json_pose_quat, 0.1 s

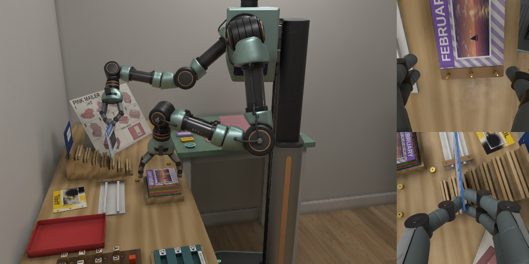R 602 -26 198, -8 58 -81, 100 8 -4, 0, tips 0 -7 145, 12 7 146, -12 7 146. L 355 243 102, 10 -18 -98, -99 -14 -7, 118, tips 0 68 146, 12 -67 147, -12 -67 147. Base. Camera 132 1413 668, 7 -94 -33, -100 -7 -1
{"right": {"position": [0.602, -0.026, 0.198], "rotation": [0.241, -0.648, -0.696, -0.194], "gripper": 0.000, "thumb": [0.000, -0.007, 0.145], "index": [0.012, 0.007, 0.146], "middle": [-0.012, 0.007, 0.146]}, "left": {"position": [0.355, 0.243, 0.102], "rotation": [0.036, 0.748, -0.656, 0.097], "gripper": 0.118, "thumb": [0.000, 0.068, 0.146], "index": [0.012, -0.067, 0.147], "middle": [-0.012, -0.067, 0.147]}, "base": [0.000, 0.000, 0.000]}

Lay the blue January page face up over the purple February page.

{"right": {"position": [0.592, -0.006, 0.196], "rotation": [0.290, -0.711, -0.624, -0.143], "thumb": [0.000, 0.008, 0.138], "index": [0.012, -0.004, 0.141], "middle": [-0.012, -0.005, 0.141]}, "left": {"position": [0.397, 0.223, 0.131], "rotation": [0.006, 0.704, -0.693, 0.155], "index": [0.012, -0.068, 0.146]}}
